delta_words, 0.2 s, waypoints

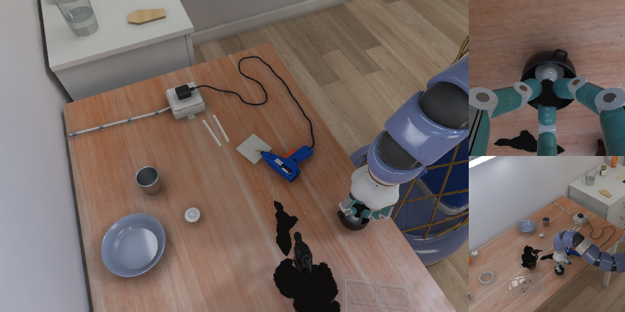R 247 670 278, 0 100 0, -22 0 -97, 12, tips 0 -14 147, 13 7 146, -12 7 146. Camera 738, -3 85 53, 100 4 0

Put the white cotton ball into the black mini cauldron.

R down 1 near 1 open 10t500493500i506504500m493504501
